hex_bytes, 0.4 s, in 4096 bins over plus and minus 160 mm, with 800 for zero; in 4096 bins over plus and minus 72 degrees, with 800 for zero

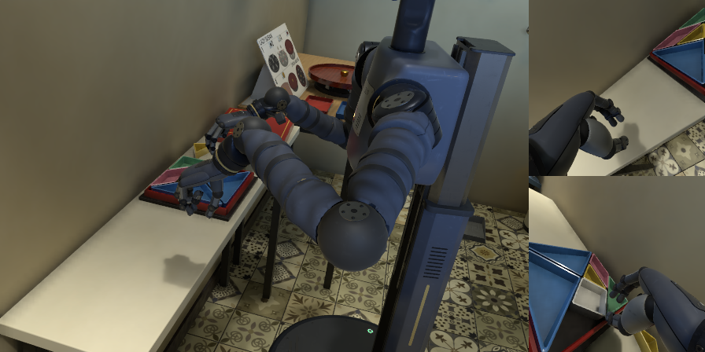R -74 602 1294, -34 93 -13, -88 -36 -32, 22, tips 15 28 124, 24 65 125, 6 65 126, -10 41 60, -22 40 54. L -82 551 890, 0 100 0, 95 0 -32, 23, tips 15 -28 125, 24 -66 125, 6 -66 125, -9 -40 66, -21 -39 60. Base. Camera 679, 4 46 89, 100 -9 0

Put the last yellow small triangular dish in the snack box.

40083B83E8A36F0B32C0B8008008008008008008008008008017F78147F7803809800800800800800800C24800800800800800800800800800800800800800800800800800800
